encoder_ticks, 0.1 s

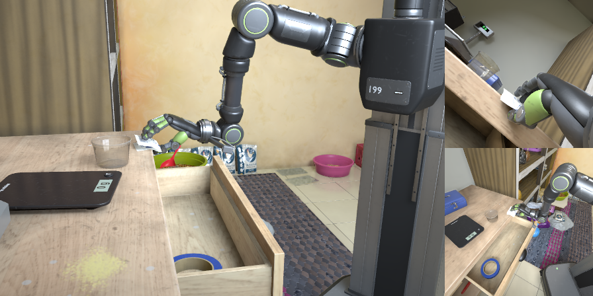R joints 116 31 -24 109 -9 93 10, 482 -433 168, 75 -38 -54, 48 -25 84, 29, tips 16 28 113, 25 75 114, 7 72 115, -11 72 112, -27 73 99. Torso joints 674. Camera 1149 438 473, -70 -66 -28, -69 73 0
3371,2395,1776,3291,1946,3101,2166,29,16,28,113,25,75,114,7,72,115,-11,72,112,-27,73,99,674

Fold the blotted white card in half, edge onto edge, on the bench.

3385,2391,1766,3306,1943,3104,2168,21,16,31,113,25,67,114,7,67,115,-11,68,112,-28,69,99,674
